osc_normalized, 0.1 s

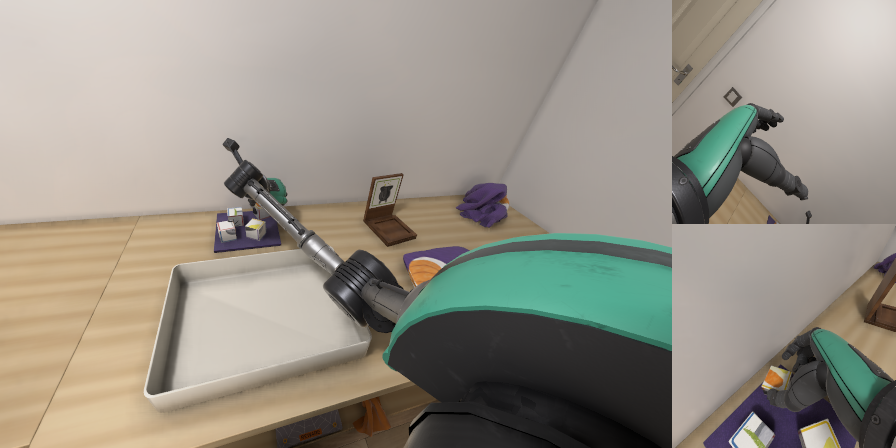R 692 -446 868, 57 -7 -82, -13 -99 0, 32, tips 15 14 125, 15 79 125, 6 43 74, -10 40 66, -22 39 60. L 555 212 1337, 27 -96 3, -94 -28 -19, 96, tips 15 12 123, 21 -106 124, 4 -106 125, -13 -107 122, -28 -104 102. Base. Head -48 31. Camera 127 -68 1287, 49 -64 -59, -74 -66 11

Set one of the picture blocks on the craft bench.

[0.005, 0.010, -0.042, 0.000, -0.001, -0.004, 0.34, 0.000, 0.006, 0.000, -0.001, -0.008, 0.002, 0.000, 0.000, 0.000, 0.000, 0.000, 0.000, 0.000, 0.000, 0.000, 0.000, 0.000, 0.000, 0.000, 0.000, 0.000, -1.00, 0.000, 0.000, 0.000, 0.000, 0.000, 0.000, 0.000, 0.000, 0.000, 0.000, 0.000, 0.000, 0.000, 0.000, 0.000, 0.000, 0.000, 0.000, 0.000, 0.000]
